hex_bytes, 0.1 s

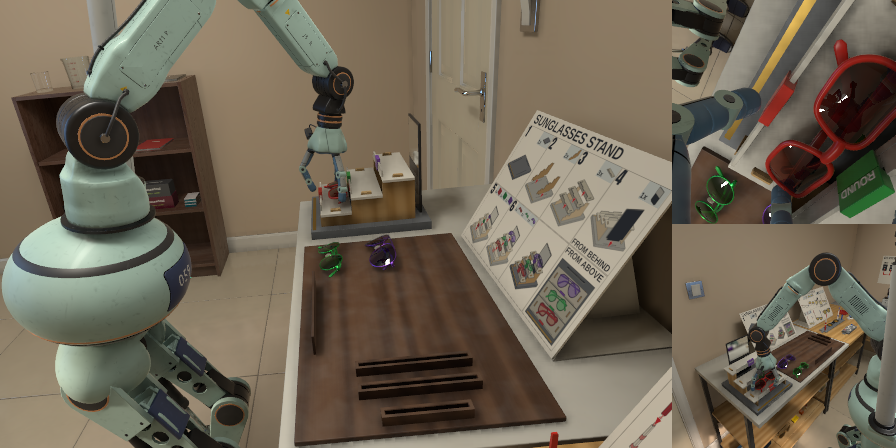R -63 386 1130, -17 98 -5, 98 18 6, 114, tips 0 -26 146, 75 40 144, -74 39 145. Base. Camera 473, -3 40 92, 100 9 0

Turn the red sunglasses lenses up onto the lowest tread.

8017FD81A8008008004E1800800800800800800800800800800800800
